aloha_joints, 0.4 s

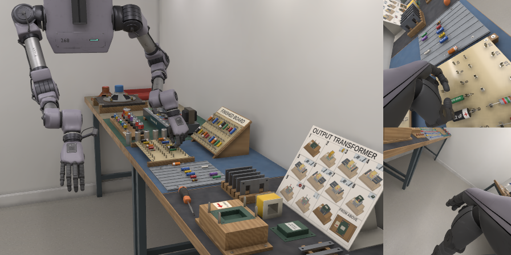R joints 26 -12 61 164 51 -172, 620 -38 901, 0 -1 -100, 100 0 0, 96, tips 15 -12 123, 26 105 124, 5 106 125, -16 106 122, -40 102 103. L joints -51 28 118 0 -51 42, 148 401 857, -30 -2 -95, -90 -33 29, 4, tips 15 -33 108, 22 -61 110, 5 -43 68, -12 -41 60, -27 -38 54. Torso joints 606. Base. Camera 2176 -24 1516, -94 23 -27, 24 97 1
[-0.886, 0.483, 2.056, 0.001, -0.897, 0.730, 0.05, 0.015, -0.033, 0.108, 0.022, -0.061, 0.110, 0.005, -0.043, 0.068, -0.012, -0.041, 0.060, -0.027, -0.038, 0.054, 0.461, -0.213, 1.068, 2.860, 0.897, -3.010, 1.00, 0.015, -0.012, 0.123, 0.026, 0.105, 0.124, 0.005, 0.106, 0.125, -0.016, 0.106, 0.122, -0.040, 0.102, 0.103, 0.606, 0.000, 0.000, 0.000]

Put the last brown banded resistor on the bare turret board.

[-0.652, 0.400, 1.988, -0.044, -1.018, 0.744, 0.04, 0.015, -0.032, 0.108, 0.022, -0.061, 0.110, 0.005, -0.043, 0.074, -0.012, -0.040, 0.065, -0.027, -0.037, 0.059, 0.463, -0.213, 1.067, 2.860, 0.896, -3.009, 1.00, 0.015, -0.012, 0.123, 0.026, 0.105, 0.124, 0.005, 0.106, 0.125, -0.016, 0.106, 0.122, -0.040, 0.102, 0.103, 0.606, 0.000, 0.000, 0.000]
